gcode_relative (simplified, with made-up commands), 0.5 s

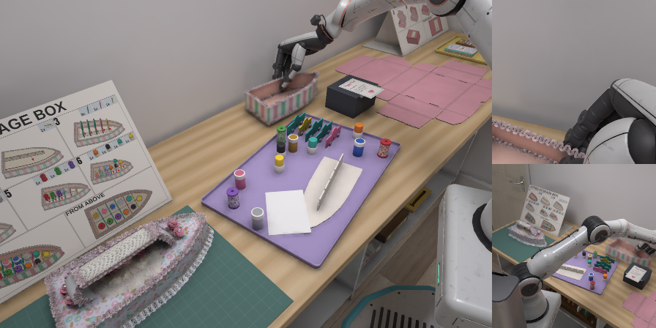R 694 -463 51, 21 46 -86, 89 -45 -2, 0, tips 22 54 176, 31 74 178, 5 73 178, -18 68 172, -39 73 155. Base. Camera 326 534 570, 36 -68 -64, -90 -42 -5

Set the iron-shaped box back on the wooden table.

G91 G1 X-0.1 Y-0.5 Z-9.3
M100 (thumb) 0.5 -18.9 6.3
M100 (index) 1.2 13.7 4.7
M100 (middle) -0.4 4.9 1.8
M100 (ring) -0.4 3.1 0.7
M100 (little) -0.1 1.5 0.0
